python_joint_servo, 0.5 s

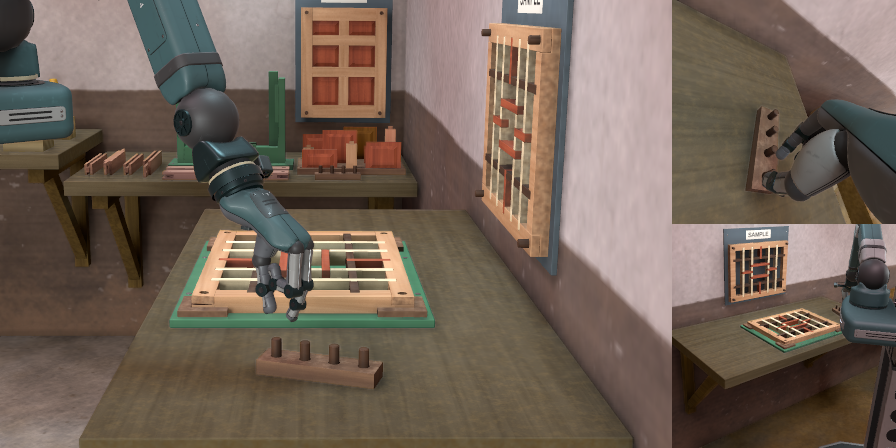R joints 87 54 96 -7 -2, 108 -616 73, -2 0 -100, 8 -100 -1, 11, tips 15 28 125, 15 65 126, 7 43 74. Torso joints 717. Base. Camera -569 -1422 413, 67 71 -22, 73 -69 1
arm.servo_j([1.515, 0.938, 1.679, -0.117, -0.029])
arm.gripper.move(0.011)
arm.move_thumb(0.015, 0.028, 0.125)
arm.move_index(0.015, 0.065, 0.126)
arm.move_middle(0.007, 0.043, 0.074)
torso.move(0.717)
base.move(0.000, 0.000, 0.000)

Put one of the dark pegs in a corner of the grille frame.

arm.servo_j([1.539, 0.973, 1.637, -0.115, -0.030])
arm.gripper.move(0.010)
arm.move_index(0.015, 0.064, 0.126)
arm.move_middle(0.007, 0.043, 0.073)
